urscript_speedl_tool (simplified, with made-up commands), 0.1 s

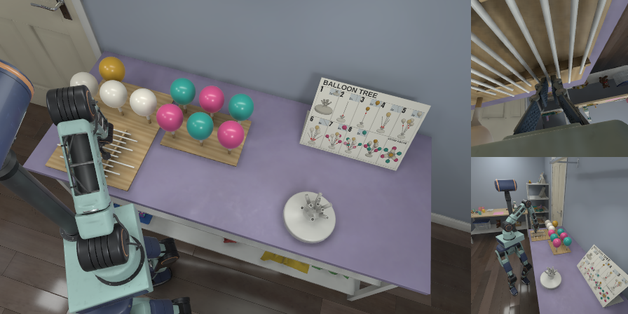R -588 1185 686, -64 74 20, -29 0 -96, 10. Base. Camera 1225, 4 87 49, 100 -5 0

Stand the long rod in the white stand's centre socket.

speedl(in_tool([0.000, 0.000, 0.000, 0.00, 0.00, 0.00]), a=5)
rq_move(255)
set_base([0.000, 0.000, 0.00])
